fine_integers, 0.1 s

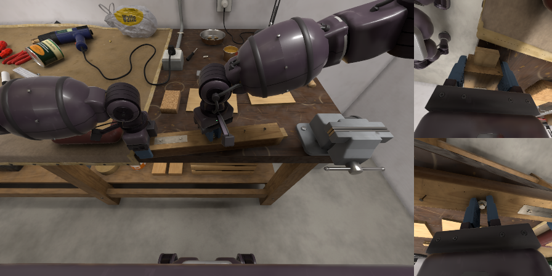R 545 -16 60, 0 0 -100, -48 88 0, 17. L 520 189 30, 0 -1 -100, 99 12 0, 60. Camera 232 0 455, 60 0 -80, 0 -100 0
54463,-1595,6032,-7704,30439,9,1661,51970,18888,2971,20761,23484,-91,5989

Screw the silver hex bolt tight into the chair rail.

54489,-1584,6057,-14960,27608,16,0,51978,18871,3135,20691,23498,-47,4991
